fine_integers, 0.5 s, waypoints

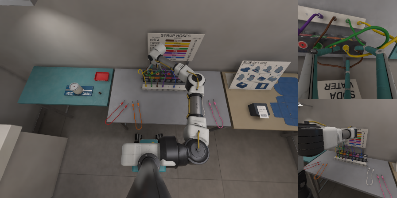R 730 -34 165, 8 16 -98, 41 90 17, 57, tips 0 -35 199, 31 18 199, -28 18 199. Base. Head 0 68. Camera 35 -5 1169, 37 0 -93, 0 -100 0
72971,-3377,16541,6518,30180,2618,5680,0,-3542,19911,3122,1769,19873,-2810,1750,19855,0,0,0,11,11862

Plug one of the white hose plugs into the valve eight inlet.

72171,-4220,30832,6388,30213,2675,5107,0,-3201,19988,2796,1600,19990,-2812,1649,19962,0,-6,1,18,11862
